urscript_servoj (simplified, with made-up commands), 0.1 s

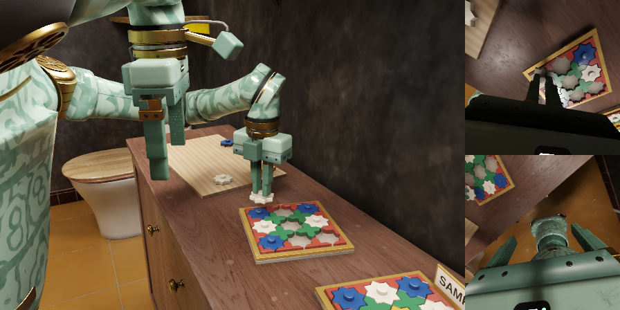R joints 137 13 -89 105 -96 110 -123, 412 3 1000, 0 0 -100, 0 -100 0, 110. L joints 79 45 -54 104 129 -142 -18, 540 252 824, 0 1 -100, 83 -56 -1, 12. Torso joints 166. Base. Camera 515 -450 1169, -5 93 -36, 100 4 -3
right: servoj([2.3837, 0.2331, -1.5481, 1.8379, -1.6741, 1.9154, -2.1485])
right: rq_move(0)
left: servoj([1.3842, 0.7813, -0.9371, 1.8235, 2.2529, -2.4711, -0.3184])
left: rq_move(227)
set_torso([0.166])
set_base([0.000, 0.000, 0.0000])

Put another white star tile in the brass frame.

left: servoj([1.4364, 0.6216, -0.9838, 1.6894, 2.1932, -2.4635, -0.3010])
left: rq_move(255)
